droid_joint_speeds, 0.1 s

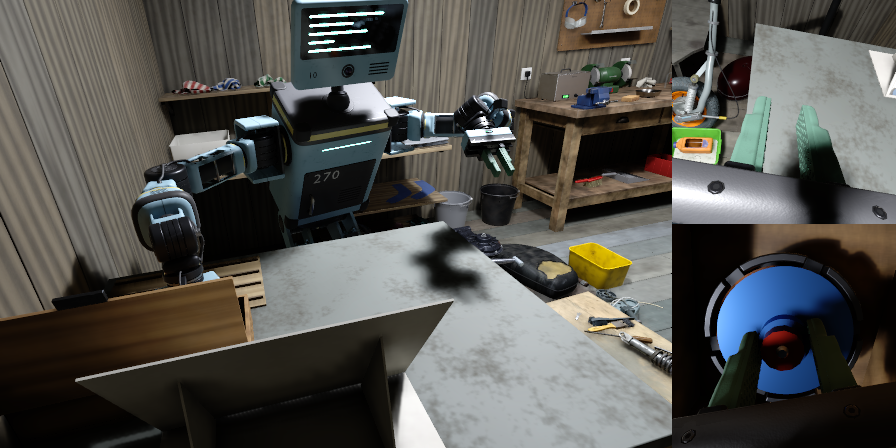R joints 119 62 -90 63 -90 81 -5, 595 -550 56, 14 1 -99, 11 -99 0, 37. L joints 119 48 -72 114 -130 63 53, 634 162 264, 83 -29 -48, -33 -94 1, 22. Torso joints 362. Base. Camera 1261 -553 558, -83 38 -42, 44 89 -7

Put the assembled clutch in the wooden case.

[-0.03, 0.01, 0.00, 0.01, 0.00, -0.03, 0.00, 1.00, 0.00, 0.00, 0.00, 0.00, 0.00, 0.00, 0.00, 0.80, 0.000, 0.000, 0.000, 0.00]
